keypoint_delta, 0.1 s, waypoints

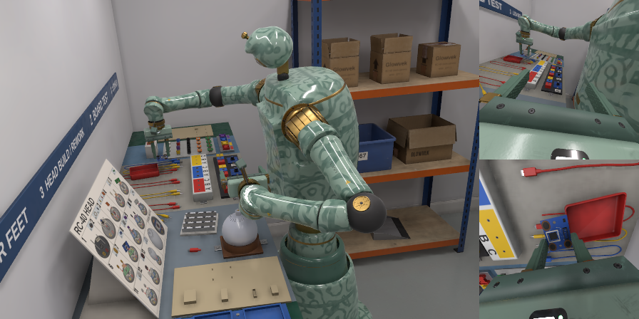R -378 641 1709, 1 100 0, -96 1 -27, 45. L -31 531 1214, -17 1 99, 99 0 17, 110. Base. Camera 718, -3 37 93, 100 7 0

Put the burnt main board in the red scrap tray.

R444509493490500499503499503 L500500500502499499501499501 B500500500
